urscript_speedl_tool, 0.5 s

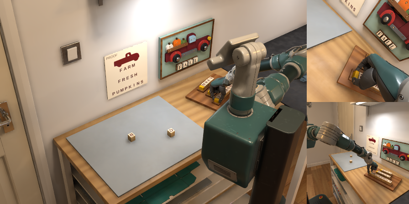R 318 1173 1596, 0 100 -4, -76 3 65, 12, tips 15 27 125, 16 64 125, 7 45 62, -10 42 56, -22 42 51. Base. Camera 1220, 0 60 80, 100 0 0

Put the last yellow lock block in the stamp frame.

speedl(in_tool([-0.001, 0.000, 0.000, 0.00, 0.00, 0.00]), a=5)
rq_move(199)
set_thumb([-0.001, -0.019, 0.001])
set_index([-0.001, 0.020, 0.001])
set_middle([0.000, -0.001, 0.006])
set_ring([0.000, -0.003, 0.005])
set_little([0.000, 0.000, 0.000])
set_base([0.000, 0.000, 0.000])
